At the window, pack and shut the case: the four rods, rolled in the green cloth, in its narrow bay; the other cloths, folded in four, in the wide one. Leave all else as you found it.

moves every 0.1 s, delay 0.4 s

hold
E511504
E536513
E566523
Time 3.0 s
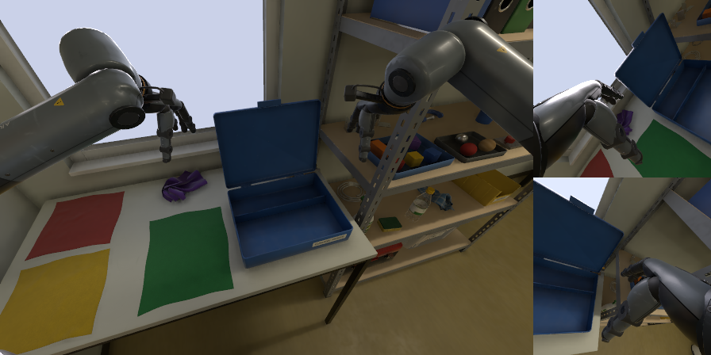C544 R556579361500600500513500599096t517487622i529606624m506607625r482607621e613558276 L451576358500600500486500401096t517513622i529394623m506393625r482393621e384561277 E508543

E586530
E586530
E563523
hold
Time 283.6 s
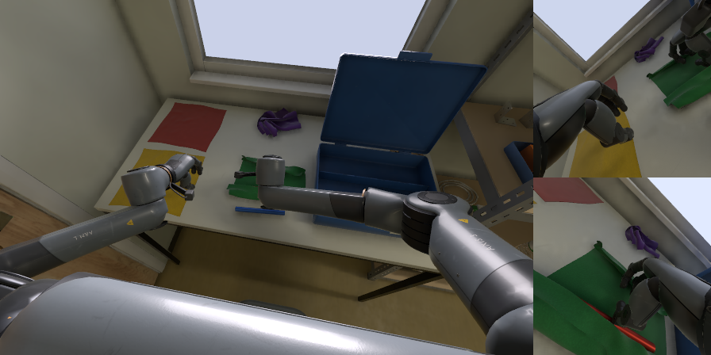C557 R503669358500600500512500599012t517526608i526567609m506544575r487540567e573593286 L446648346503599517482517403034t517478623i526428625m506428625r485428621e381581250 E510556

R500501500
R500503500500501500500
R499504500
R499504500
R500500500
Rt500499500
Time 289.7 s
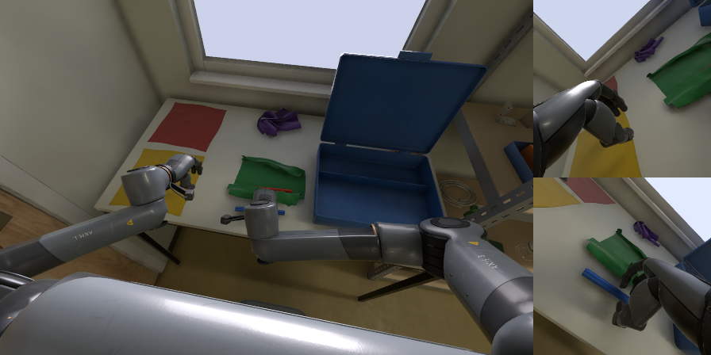C557 R497668325500600500511500599013t517526608i526567609m506544575r487540567e581600277 L446648346503599517482517403034t517478623i526428625m506428625r485428621e381581250 E510556

R500502500
R500503499
R500504499
R500505500
R500504500499500499500
R500504500
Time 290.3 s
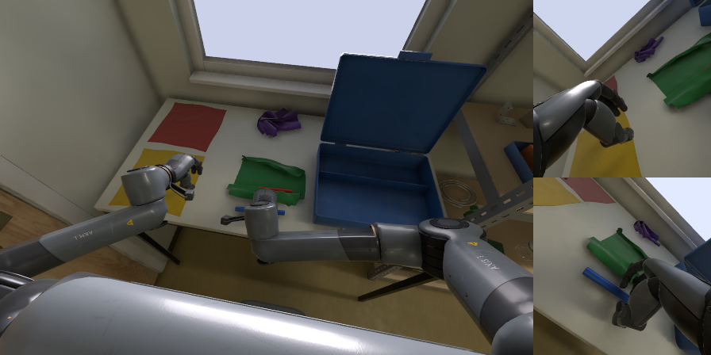C557 R497669325500600500511500599013t517526608i526567609m506544575r487540567e581600276 L446648346503599517482517403034t517478623i526428625m506428625r485428621e381581250 E510556

R500503500
R500502500
R500501500
hold
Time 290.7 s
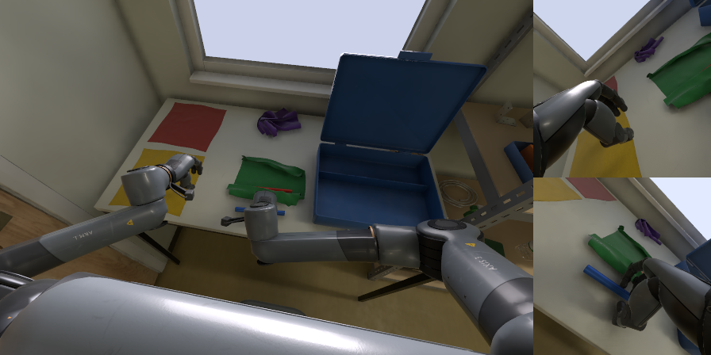C557 R497671325501600499511500599013t517526608i526567609m506544575r487540567e580601276 L446648346503599517482517403034t517478623i526428625m506428625r485428621e381581250 E510556

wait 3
R500501500
R500502500
hold
hold
Rt500505500i500495500
hold
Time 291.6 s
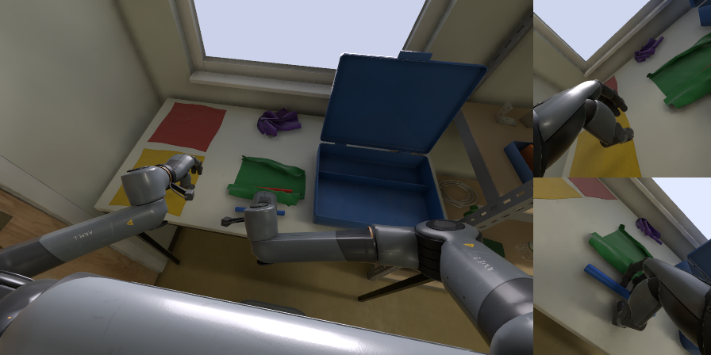C557 R497672325501600500511500599013t517526607i526567609m506544575r487540567e579601276 L446648346503599517482517403034t517478623i526428625m506428625r485428621e381581250 E510556

hold
Ri500495500
hold
Rt500501500i500498500
Rt500498500
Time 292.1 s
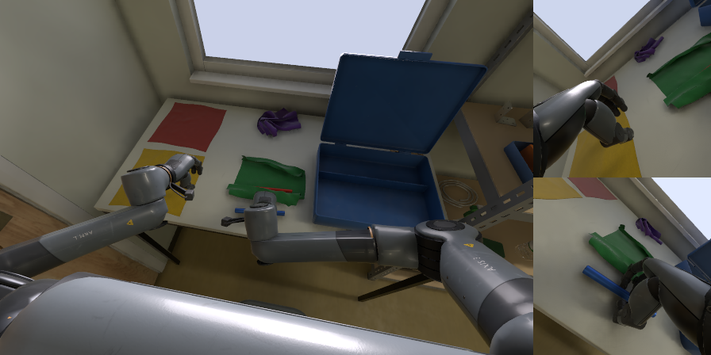C557 R497672325500600500511500599007t517530607i525563609m506544575r487540567e579601276 L446648346503599517482517403034t517478623i526428625m506428625r485428621e381581250 E510556

Rt501501499i500498499m500500497r500500498
Rr500500497
Rt501503499i500497499m500500497
Ri500497499m500500497r500500497
Rm500500497r500500497
Rt500503500m500500497
